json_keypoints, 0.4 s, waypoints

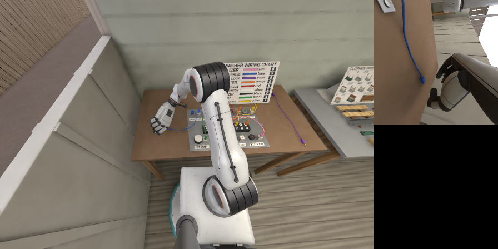R 460 374 50, -2 77 -64, -100 -2 1, 21, tips 24 36 154, 24 96 156, 9 62 105, -14 57 94, -30 55 84. Base. Head 0 56. Camera 13 158 751, 55 0 -83, 0 -100 0
{"arm": {"points": [462.9, 281.7, 127.5, 480.8, 374.1, 50.3, 439.7, 373.2, 50.6], "thumb": [23.8, 36.5, 154.4], "index": [23.9, 96.1, 156.2], "middle": [9.2, 61.6, 104.9], "ring": [-13.9, 57.2, 93.6], "little": [-30.1, 55.4, 84.4]}, "base": [0.0, 0.0, 0.000], "head": [0.000, 0.984]}

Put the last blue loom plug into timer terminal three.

{"arm": {"points": [461.5, 275.9, 113.3, 480.8, 368.1, 36.2, 439.7, 367.5, 36.2], "thumb": [24.1, 36.2, 154.4], "index": [23.8, 96.0, 156.2], "middle": [9.2, 61.4, 104.4], "ring": [-13.9, 57.1, 93.7], "little": [-30.2, 56.0, 83.7]}, "base": [-0.1, 0.1, 0.000]}
